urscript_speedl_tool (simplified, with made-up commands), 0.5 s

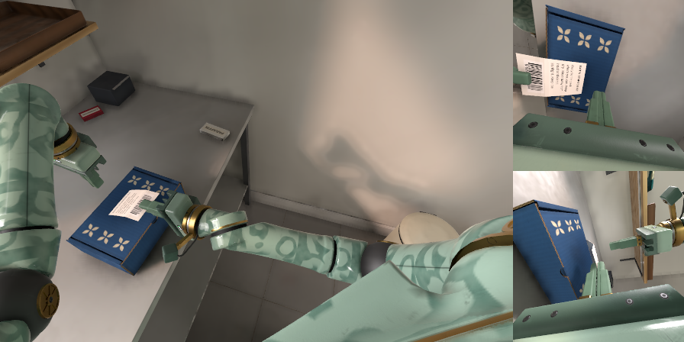R -243 481 284, -92 17 36, -16 -99 7, 0. L -365 456 334, -1 100 6, -93 -3 36, 0. Base. Camera 622, 0 78 62, 100 0 0

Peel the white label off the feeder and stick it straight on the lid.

right: speedl(in_tool([-0.004, -0.070, 0.073, 0.00, 0.00, 0.00]), a=5)
right: rq_move(255)
left: speedl(in_tool([0.003, -0.017, 0.067, 0.00, 0.00, 0.00]), a=5)
left: rq_move(255)
set_base([0.000, 0.000, 0.000])
